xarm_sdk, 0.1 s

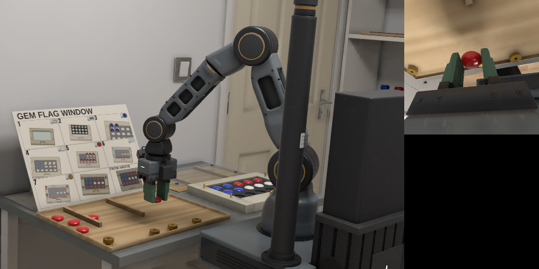R 380 175 83, -1 0 -100, -2 -100 0, 32. Base. Camera -876 1196 561, 72 -67 -18, -67 -74 7
arm.set_servo_cartesian([379.9, 175.4, 82.7, -179.9, 0.4, -0.9])
arm.set_gripper_position(286)
base.move(0.0, 0.0, 0.0)

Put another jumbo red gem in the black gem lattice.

arm.set_servo_cartesian([384.5, 108.2, 82.6, -180.3, 0.3, -0.9])
arm.set_gripper_position(240)
base.move(-0.1, 0.0, 0.0)
